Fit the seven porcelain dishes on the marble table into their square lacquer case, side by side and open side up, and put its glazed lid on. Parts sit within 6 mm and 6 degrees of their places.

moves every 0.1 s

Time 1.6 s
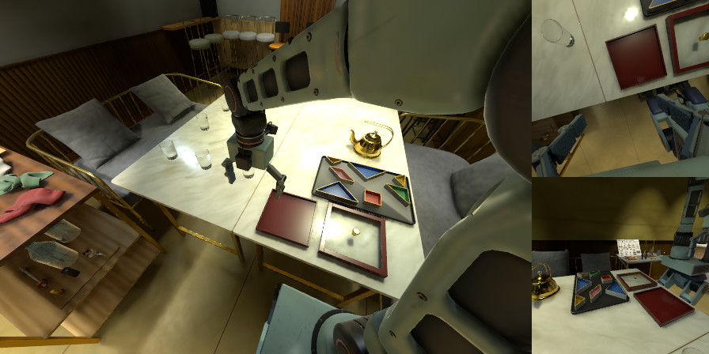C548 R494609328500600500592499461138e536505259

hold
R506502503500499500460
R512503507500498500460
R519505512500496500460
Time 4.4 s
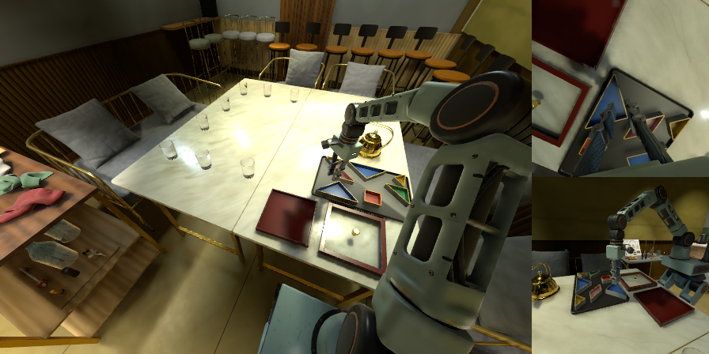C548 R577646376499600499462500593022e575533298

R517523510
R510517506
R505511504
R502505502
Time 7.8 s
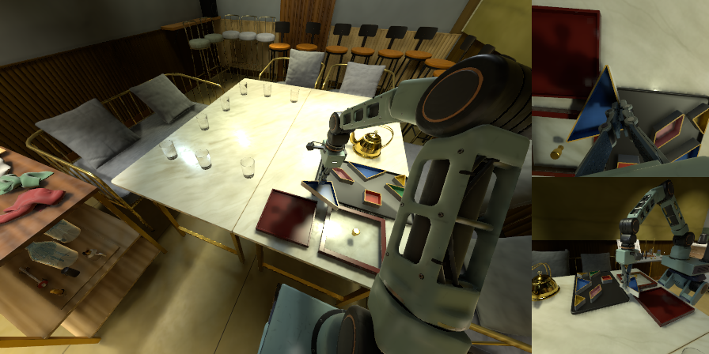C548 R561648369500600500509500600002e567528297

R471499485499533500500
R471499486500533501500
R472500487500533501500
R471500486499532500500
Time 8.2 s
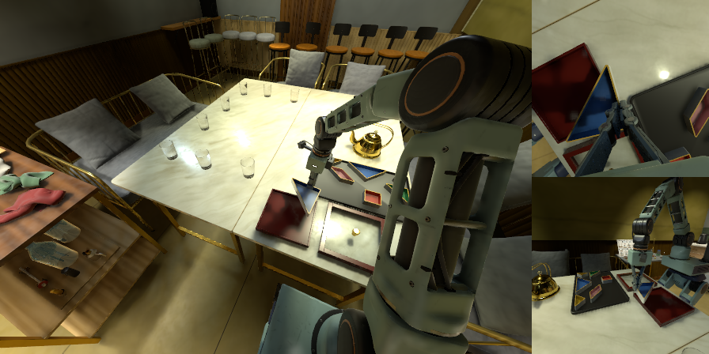C548 R549648363500600501556499583002e556523294

R468499485499532500500
R466499484499532501500
R464500483499529501500
R462502482499523500500
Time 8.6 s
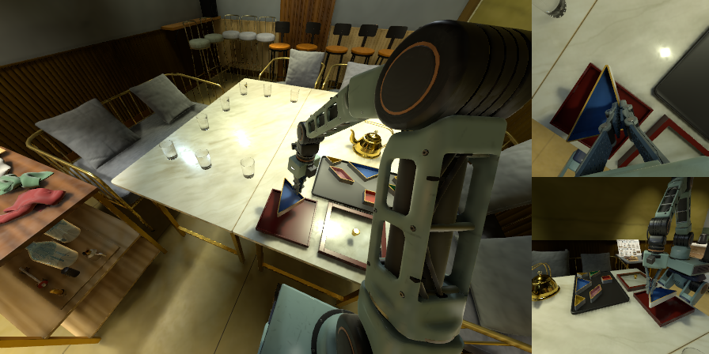C548 R534648356500600500586500551002e546520291

R464503482499514500500
R468505485500507501500
R478506490
R488508494
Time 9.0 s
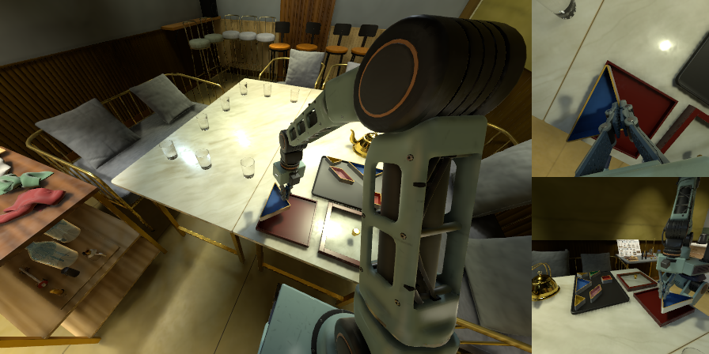C548 R522651351500600500591500542002e539519290

R495506497
R498503499
hold
hold
R500499500
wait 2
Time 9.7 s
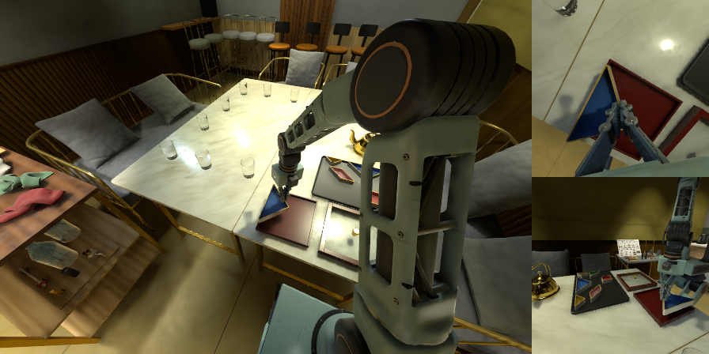C548 R521652350500600500591500542002e538519291

R501503500499500501500
R502507499
R501510499499500501500
R500512499
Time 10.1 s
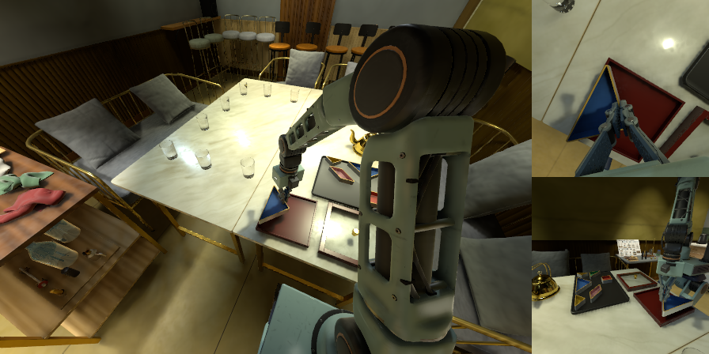C548 R521655350499600499591502542002e539521292

R500514501
R500515500
R499512501
R499507502
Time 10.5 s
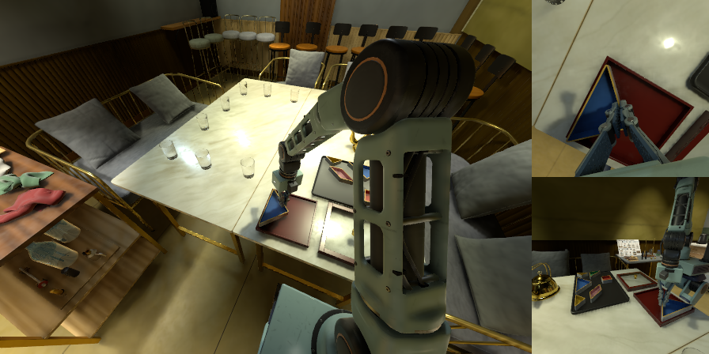C548 R521661350499600499591502542002e538524296

R499504502
R499502500
R500501500
R500500500
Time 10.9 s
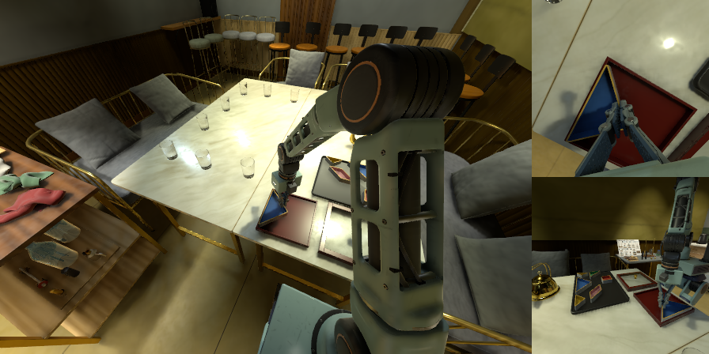C548 R521663350499600499591502542002e538525297

hold
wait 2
R500500500500500500516
hold
hold
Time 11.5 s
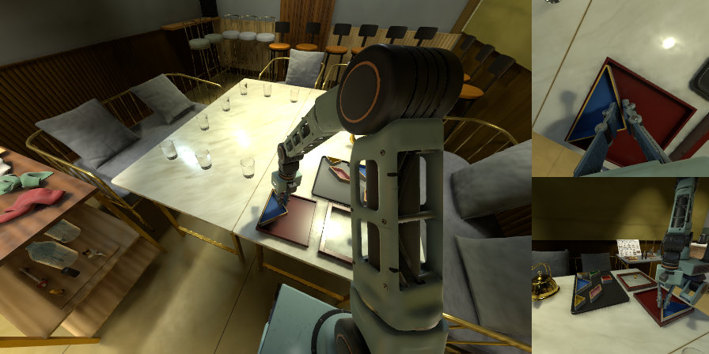C548 R521663350499600499591502542019e538525297

hold
R500497500
R500490500
R503482501
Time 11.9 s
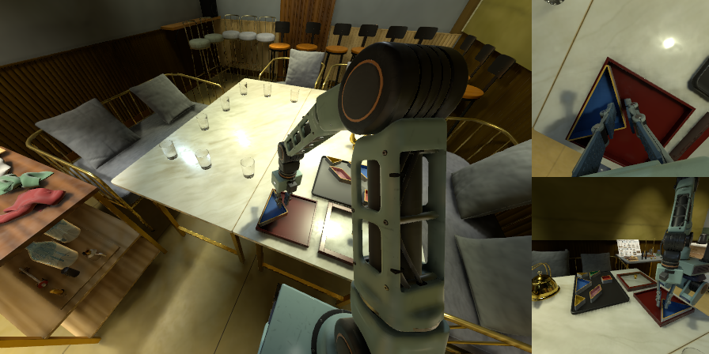C548 R521661350499600499591502542022e538524296

R509476503500499500500
R520477507500496500500
R534483512500493500500
R545491516499488500500
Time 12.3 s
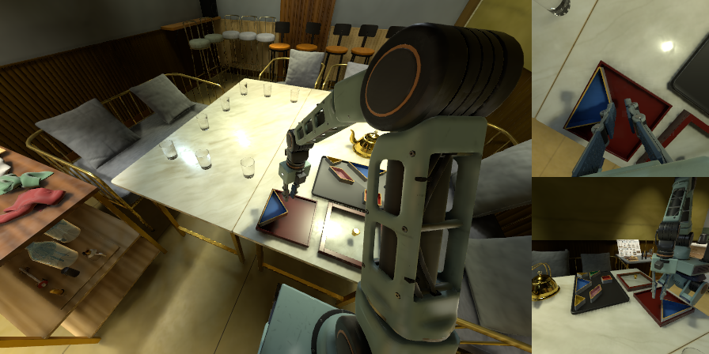C548 R529652354499600499588501547022e543520292

R549497517499484499500
R549499517499480499500
R548499517499477498500
R548500517499475498500
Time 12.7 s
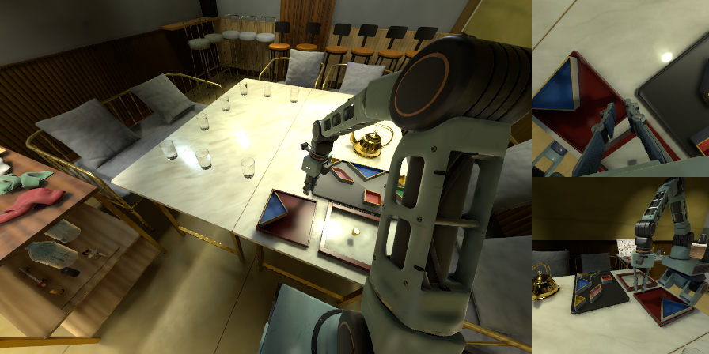C548 R548651360500600497574502567022e555524295

R546501517500474498500
R546500517500473498500
R546500516500472497500
R546500516500473497500
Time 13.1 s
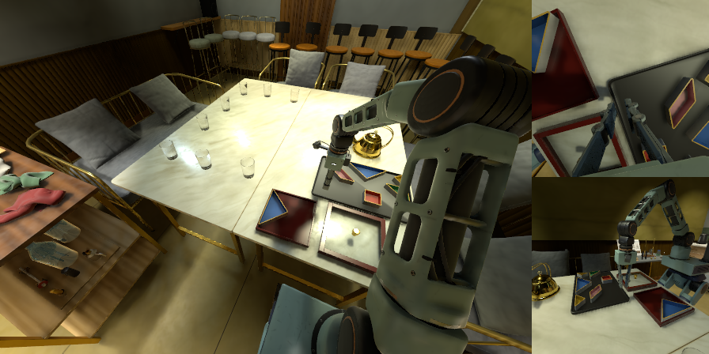C548 R571651368504600497537501593022e566529298

R545500516500473498500
R546500517501473498500
R547500517501473498500
R548500517501475497500
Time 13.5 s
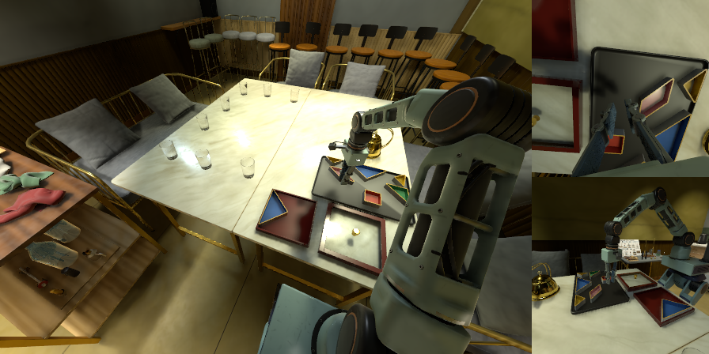C548 R592651375507600499496501600022e577536300

R548500518501478498500
R550500518501480498500
R551500518501484498500
R549500518501489499500
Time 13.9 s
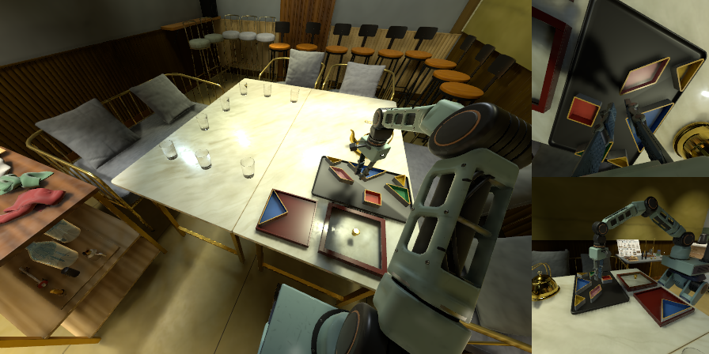C548 R613651383509600503467501595022e587547302

R547501517501494499500
R541504515
R534505513501499499500
R524506509
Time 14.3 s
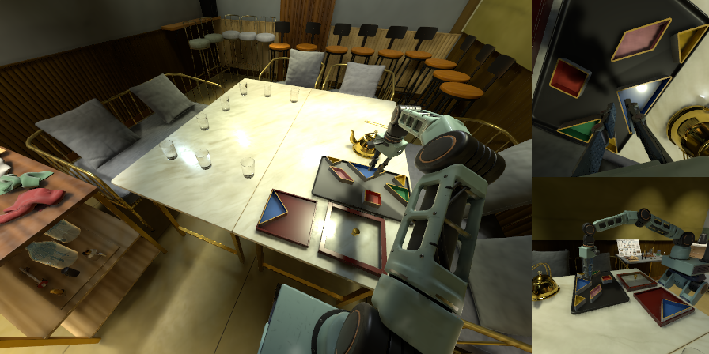C548 R632652389509600504462500592022e593563307

R514507505
R506505503
hold
hold
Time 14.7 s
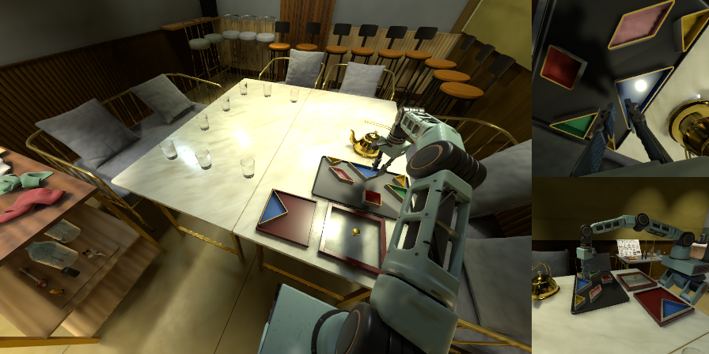C548 R636654390510599504462500592022e593568309

hold
hold
hold
R500506500
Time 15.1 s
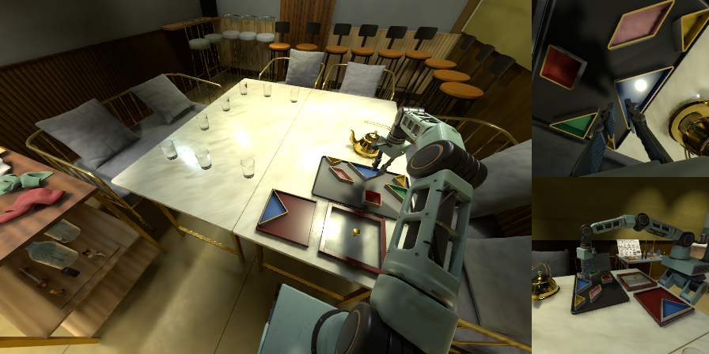C548 R636654390510599504462500592022e593568308

R500512500
R500517500
R500517500
R500515500
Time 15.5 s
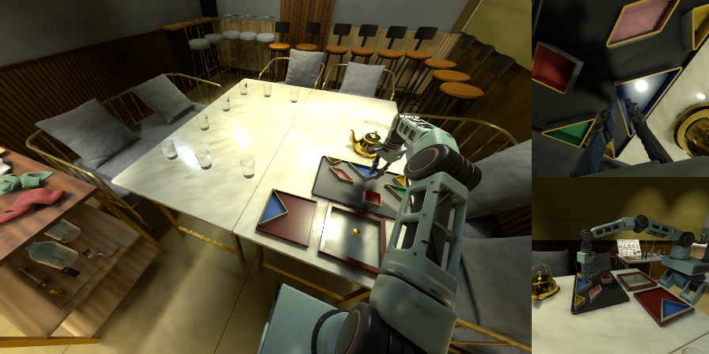C548 R636660390510599504462500592022e594571309

R500511500
R500505501
hold
hold
hold
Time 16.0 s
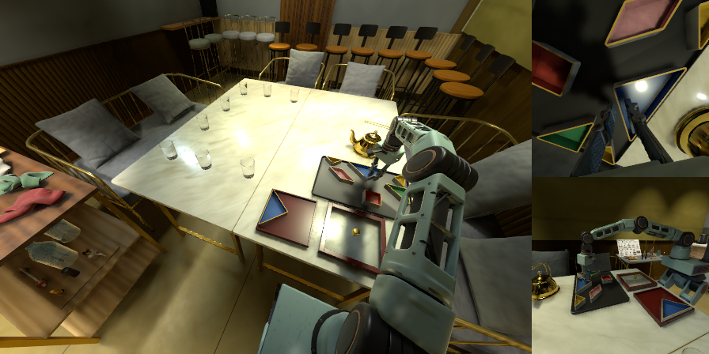C548 R636663390510599504462500592022e594572309

R500500500500500501478
hold
hold
hold
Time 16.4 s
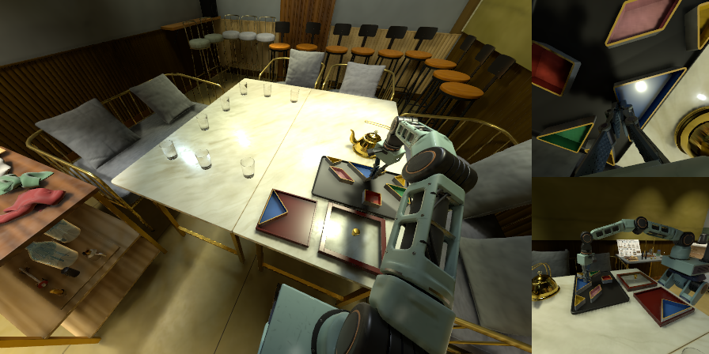C548 R636663390509600504462500592002e594573309

hold
hold
R500496500
R500490500
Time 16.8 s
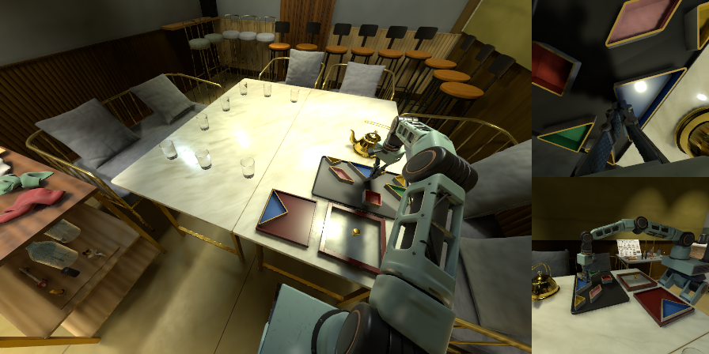C548 R636663390509600504462500592002e594572309

R499481500
R497472499
R489472494
R474477487
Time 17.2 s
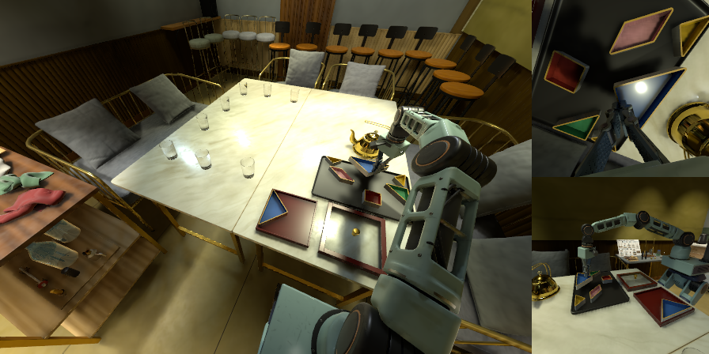C548 R633653389509600504462500592002e593564307

R462485482500499500500
R456492479
R453498477
R452500477
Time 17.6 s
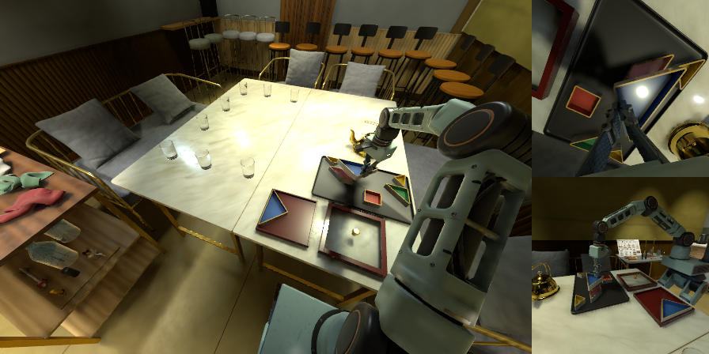C548 R615649381510599505461500592002e587544299

R453499477
R452500477499499501500
R453500478
R452500478499499500500
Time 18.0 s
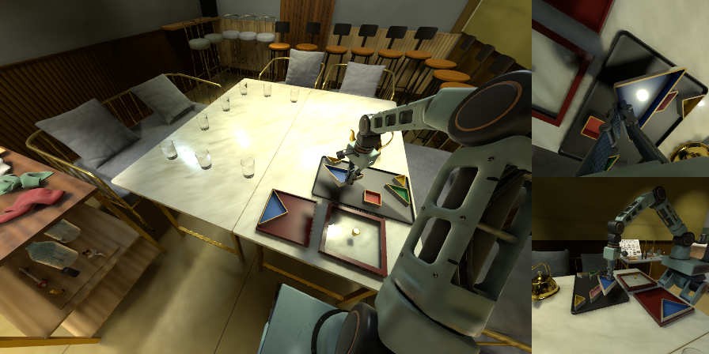C548 R591649370510599504460500592002e579532294

R452499477
R452499477500499500500
R453500478500499501500
R452500478
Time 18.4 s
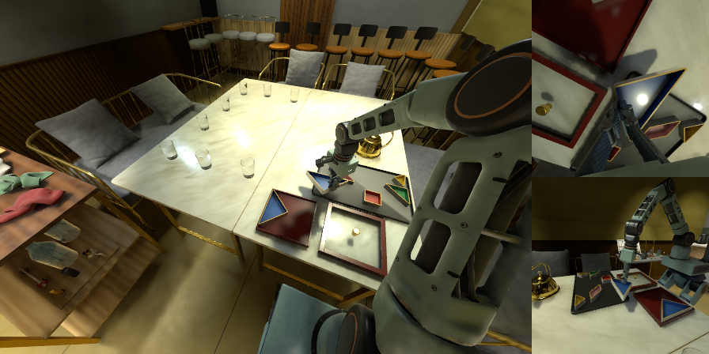C548 R570649360510599505459500591002e569523290

R452500478
R453500478
R453500478500499501500
R456501479
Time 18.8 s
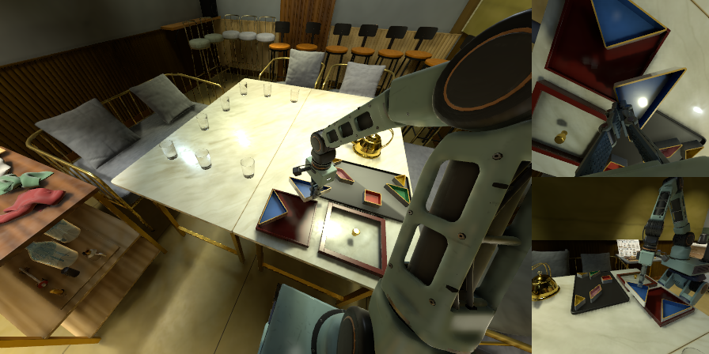C548 R550649351510599505458500591002e559518286

R462503483
R468506486
R479507490
R488507494
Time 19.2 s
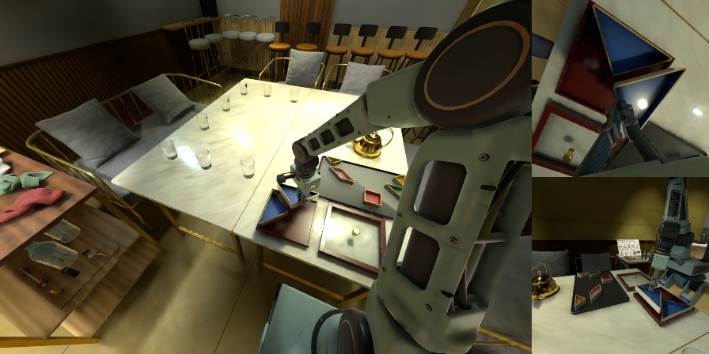C548 R538652345510599505458500591002e553517286

R495506497
R499502500500500500500
R500500500
hold
hold
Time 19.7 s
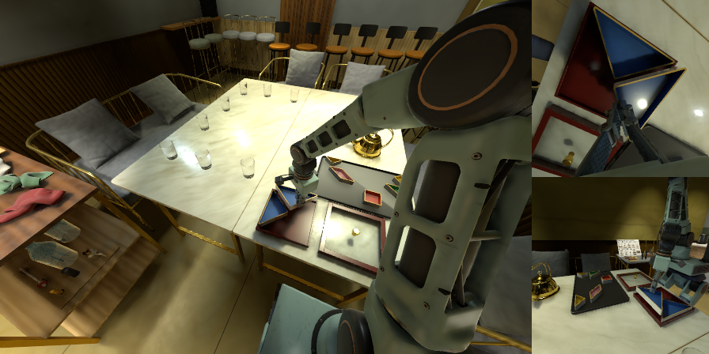C548 R537653345510599504458500591002e552517287

hold
R499502499501500501500
R499505498502499502500
R499507498
R500507499
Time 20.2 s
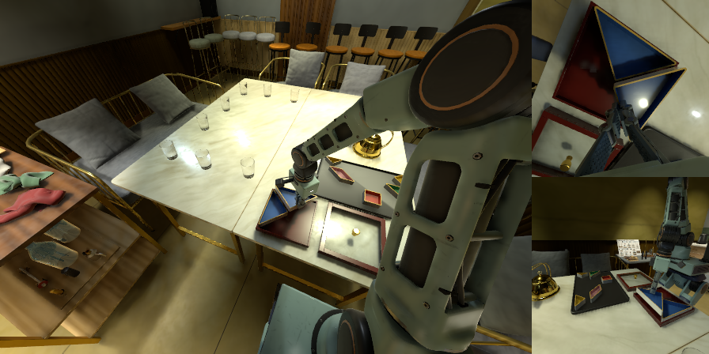C548 R537655344508599506457498590002e552518288

R500508500
R500508500
R500508500
R500508501
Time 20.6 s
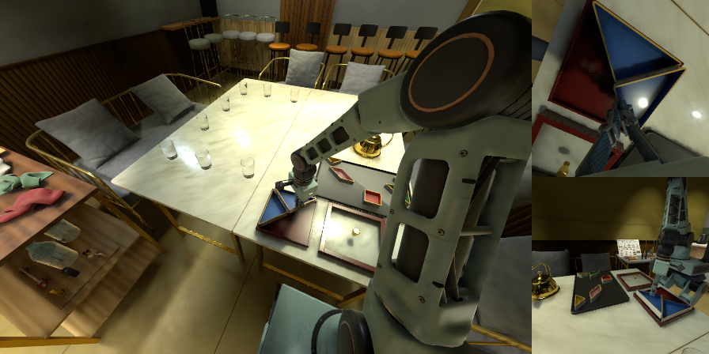C548 R537658344508600506457498590002e552519290

R499509501
R498508502
R498506502
R499504501
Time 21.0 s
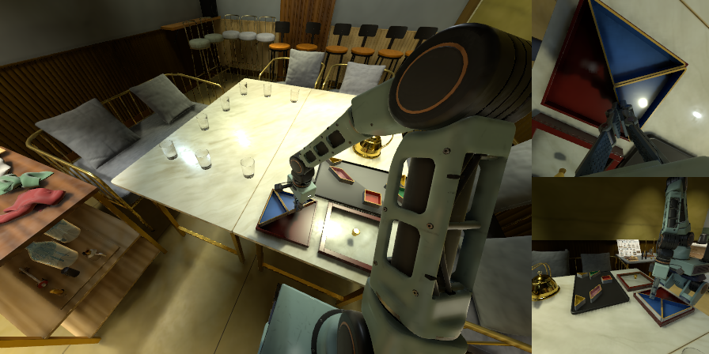C548 R536662345508600506457498590002e551521293

hold
hold
hold
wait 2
R500501499500500500516
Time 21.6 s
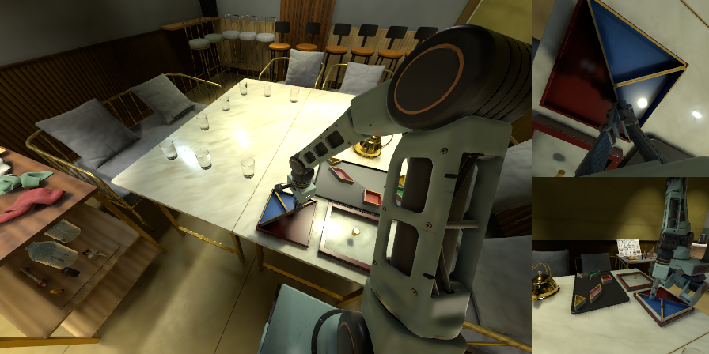C548 R536663345508599506457498590002e551522293

hold
R500501500
hold
hold
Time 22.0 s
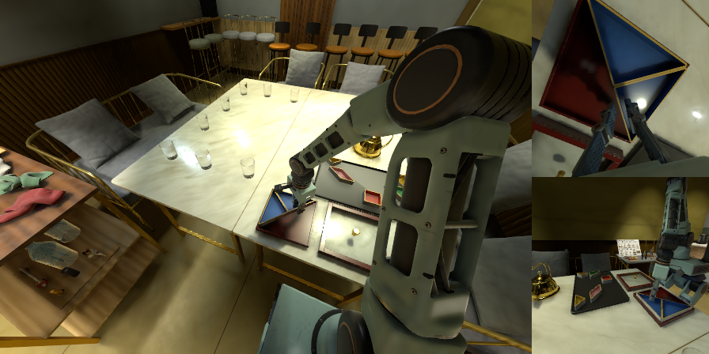C548 R536663345508599506457498590022e551522293

hold
R500496500
R500490500
R503482502
R506477507
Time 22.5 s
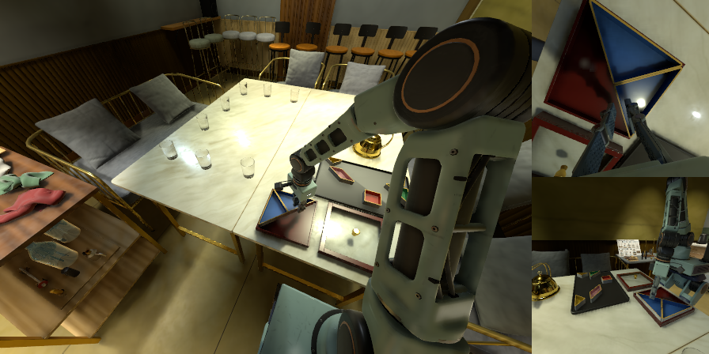C548 R537659345508599506457498590022e552520291

R513477516500501499500
R523483528
R530491537500500498500
R534497540500501498500
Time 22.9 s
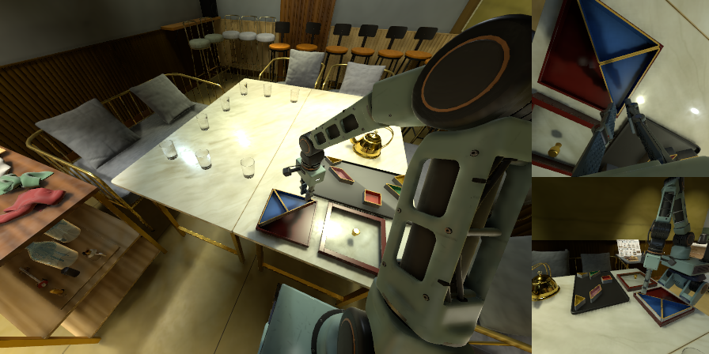C548 R544651354509599506458498591022e557521291

R533499541501501497500
R535499543502501496500
R534500542502501496500
R535500542502501496500
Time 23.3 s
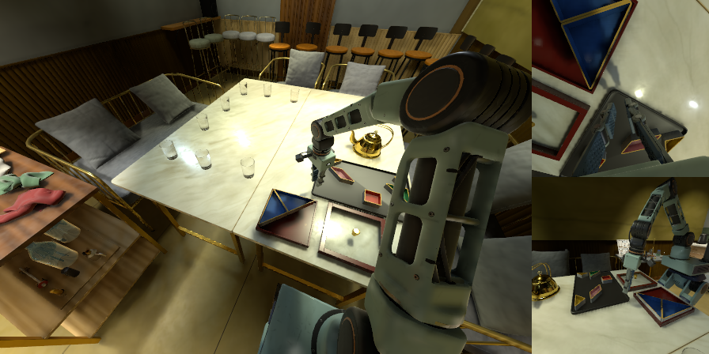C548 R559651372514599507459499591022e562529299

R535500542502501496500
R535500542502501496500
R533500541502501496500
R534499542502501497500
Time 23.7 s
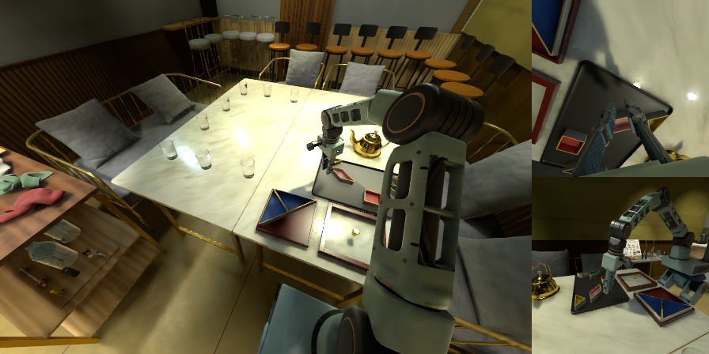C548 R576651393520598508461500592022e566542309

R532500540502500498500
R532501539502500498500
R527503535
R521505529501500499500
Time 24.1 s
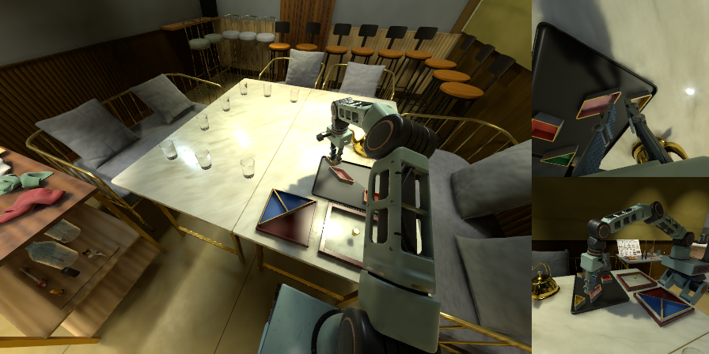C548 R590652409522597509461500592022e568560318

R515506521
R510507512
R505505506
hold
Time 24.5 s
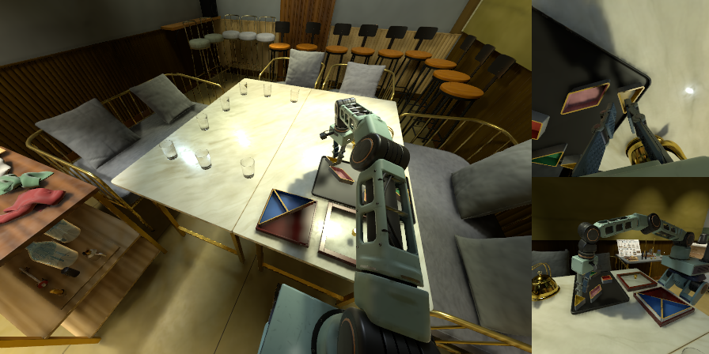C548 R595654414522597509461500592022e567572322

hold
hold
hold
hold
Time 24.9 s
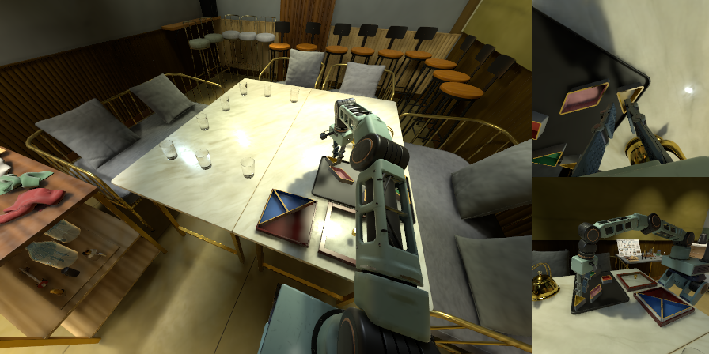C548 R595654415522597509461500592022e567572322

R500505500
R501510500
R501515501
R501517501
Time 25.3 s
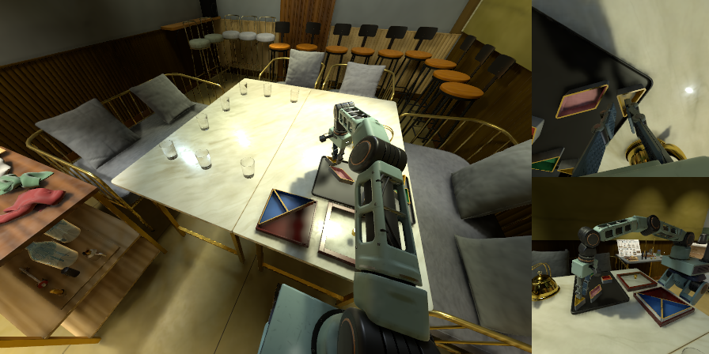C548 R595659415522597509461500592022e567574323

R500515500
R500510500
hold
hold
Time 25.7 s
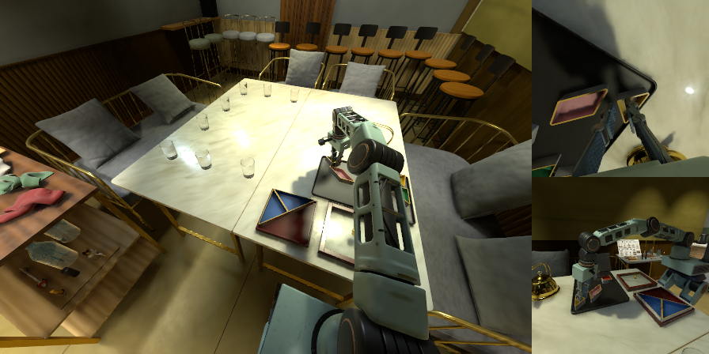C548 R595663415522597509461500592022e567577323

R500500500
hold
R500500500500500500478
hold
hold
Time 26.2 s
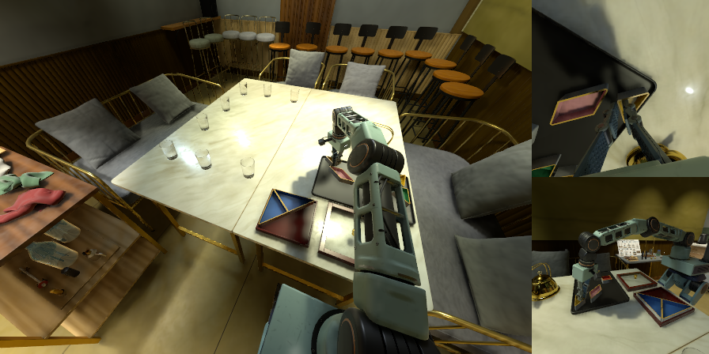C548 R595663415522597510461500592012e567576323

hold
hold
hold
R500499500
R500493500
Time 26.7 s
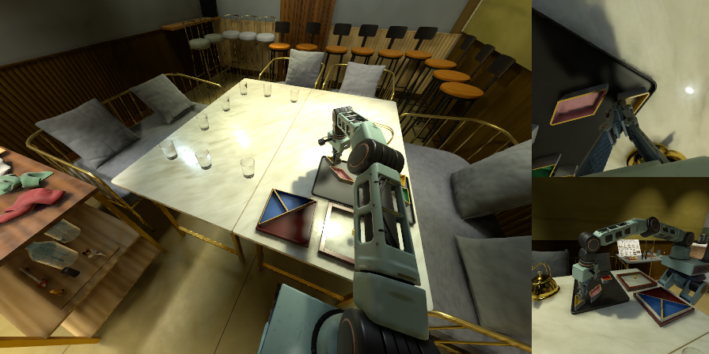C548 R595663415522597509461500592002e567576323

R500485500
R499476498
R496472494500502500500
R487474482500507500500
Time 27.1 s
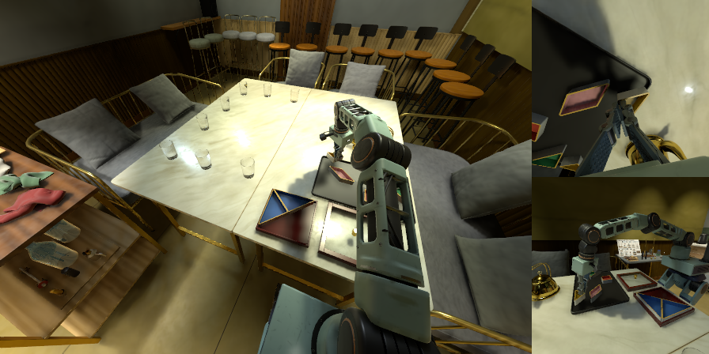C548 R594654414522597510462500593002e567569321

R479481469499512500500
R474489461499519500500
R473496461499525501500
R473500462499529501500
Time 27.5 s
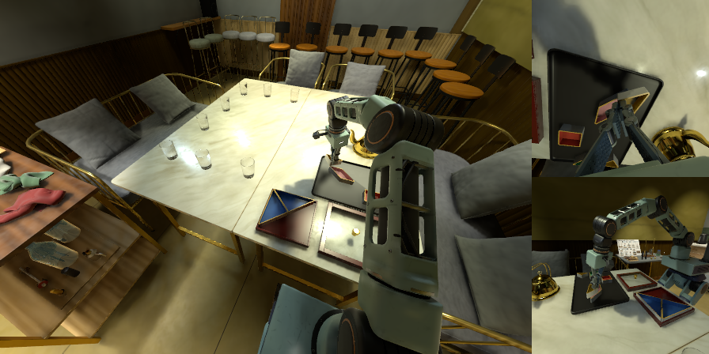C548 R584648399524597504488499599002e564549314

R475500463499531501500
R475501464499532501500
R476500466499532500500
R476500467499532500500
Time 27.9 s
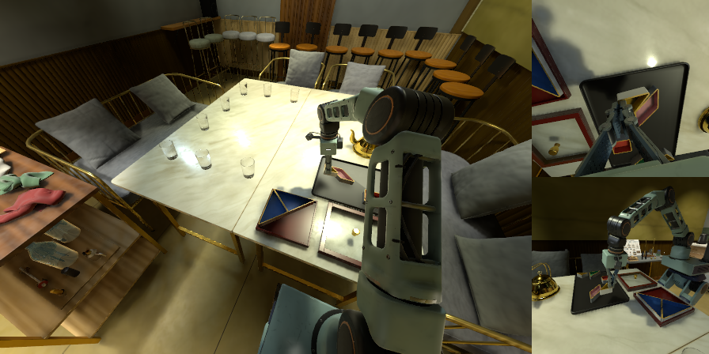C548 R574648385523597494529499596002e557540310

R476500467499532501500
R476501466499532501500
R474501464499531500500
R472500462499528500500
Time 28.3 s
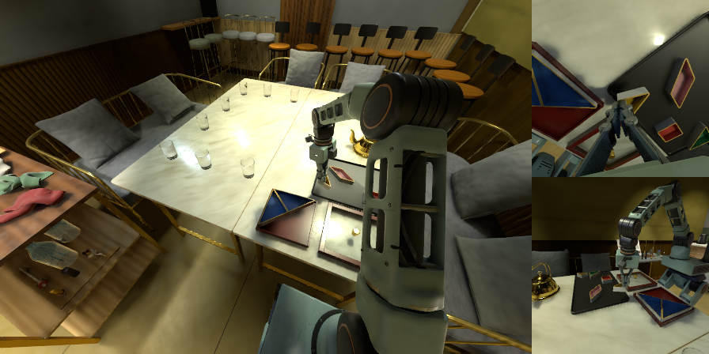C548 R562648368517597482574500567002e552534306

R471500460500525500500
R472501460500518500500
R472502462499511501500
R477504468499505501500
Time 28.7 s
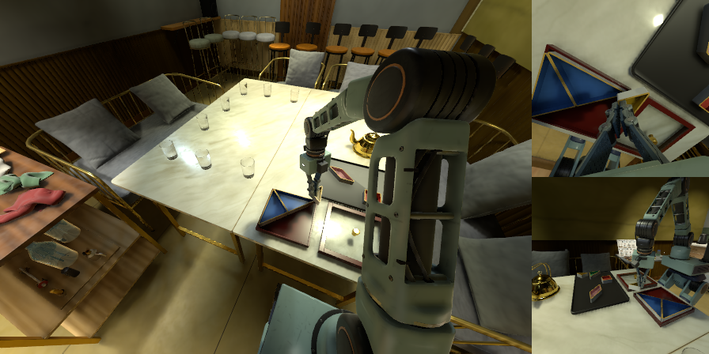C548 R550649351511597479590499544002e547525298

R482506475
R489507484
R494508492
hold
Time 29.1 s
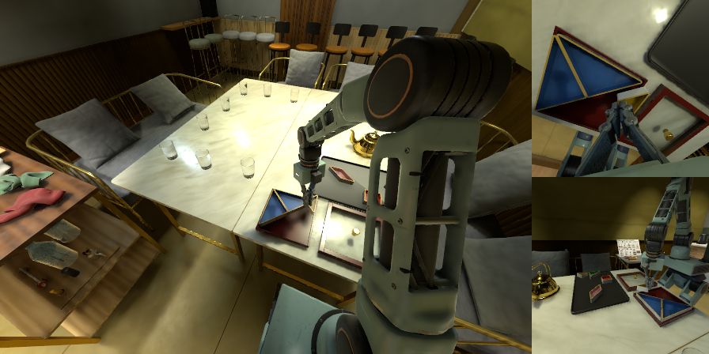C548 R544652344510597478590500543002e545523295

hold
R500500500
hold
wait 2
R500502499500501499500
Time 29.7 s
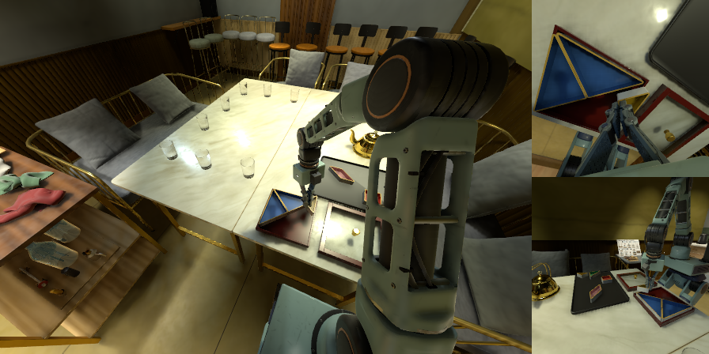C548 R544652343510597478590500543002e545523296

R500505498500501498500
R500510498
R500513499
R500515500
